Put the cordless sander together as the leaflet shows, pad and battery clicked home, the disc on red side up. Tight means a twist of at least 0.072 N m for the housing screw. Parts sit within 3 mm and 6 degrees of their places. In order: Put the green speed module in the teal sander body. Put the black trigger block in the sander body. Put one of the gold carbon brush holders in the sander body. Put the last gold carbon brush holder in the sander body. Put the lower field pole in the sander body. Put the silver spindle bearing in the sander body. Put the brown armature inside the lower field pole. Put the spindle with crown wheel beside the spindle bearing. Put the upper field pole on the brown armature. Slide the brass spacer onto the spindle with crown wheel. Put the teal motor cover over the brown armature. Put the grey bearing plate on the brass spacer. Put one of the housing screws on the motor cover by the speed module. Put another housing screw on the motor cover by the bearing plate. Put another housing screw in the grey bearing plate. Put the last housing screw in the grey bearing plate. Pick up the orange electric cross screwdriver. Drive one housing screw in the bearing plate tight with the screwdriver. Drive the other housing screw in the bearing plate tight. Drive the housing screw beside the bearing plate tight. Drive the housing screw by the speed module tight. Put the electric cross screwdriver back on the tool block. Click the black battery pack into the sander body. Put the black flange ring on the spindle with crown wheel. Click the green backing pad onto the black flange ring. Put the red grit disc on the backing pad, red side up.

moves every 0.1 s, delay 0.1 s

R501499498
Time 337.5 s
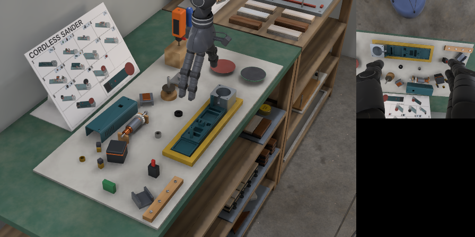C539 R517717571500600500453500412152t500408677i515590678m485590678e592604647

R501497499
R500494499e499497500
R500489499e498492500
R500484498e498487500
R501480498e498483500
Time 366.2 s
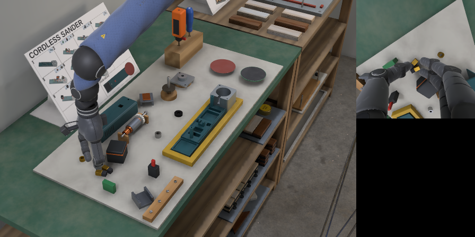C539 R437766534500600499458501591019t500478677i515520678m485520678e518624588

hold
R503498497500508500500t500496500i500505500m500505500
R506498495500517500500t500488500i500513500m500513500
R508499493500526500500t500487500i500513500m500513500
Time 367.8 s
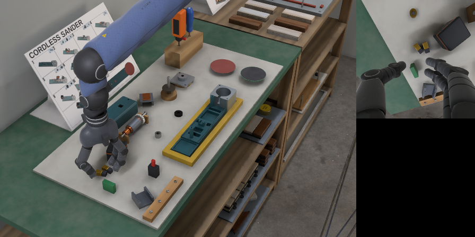C539 R445766525500600500587500549047t500465677i515534678m485534678e520640593

R507499492500536500500
R508499491500535500500
R508499490500533500500
R507500491500526500500
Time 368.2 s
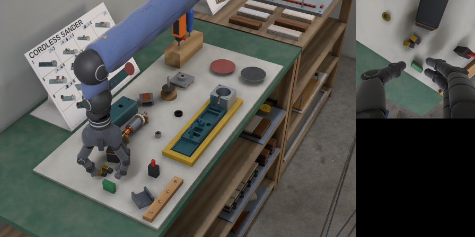C539 R447766522500600500600500499047t500464677i515534678m485534678e521646593

R506502493500517500500
R503501496500508500500
hold
hold
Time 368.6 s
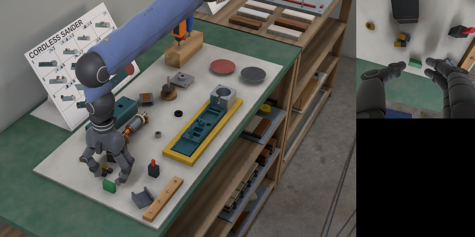C539 R449766520501600500596499472047t500464677i515534678m485534678e522650593

hold
R501506499
R501512499
R501515499
R500511500
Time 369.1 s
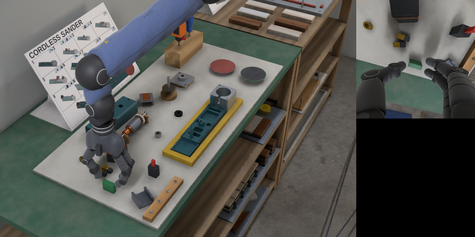C539 R449770519501600500596499473047t500464677i515534678m485534678e523652591

R501508500
R501504500
R501501499
hold
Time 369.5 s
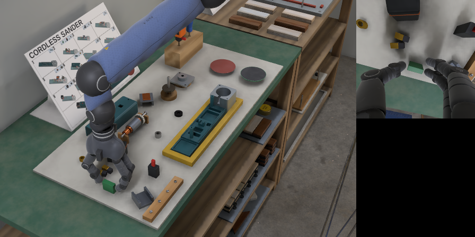C539 R449773520501600500596499472047t500464677i515534678m485534678e523653591

hold
Rt500507500m500493500
hold
Rt500506500
hold
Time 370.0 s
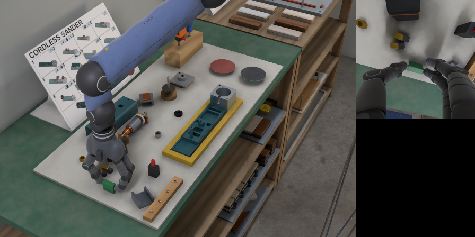C539 R449774520501600500596499473039t500469677i515534678m485529678e523653591

Rt500504500m500496501
Rt500505499m500494500
Rt500506499m500492500
Rt500506498m500491498
Rt500507498m500490497
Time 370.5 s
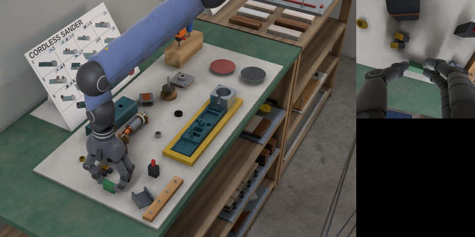C539 R449773520501600500596499473037t500471677i515534678m485528679e523653591

Rt500507497m500489496
hold
hold
R501497499
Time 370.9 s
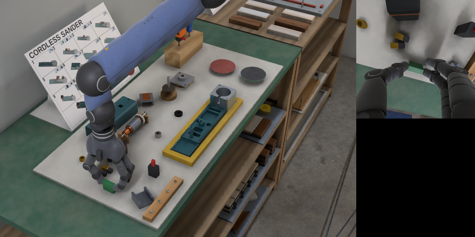C539 R449773520501600500596499473036t500472676i515534678m485527679e523653591

R501495499
R501493499
R501492499
R501494499
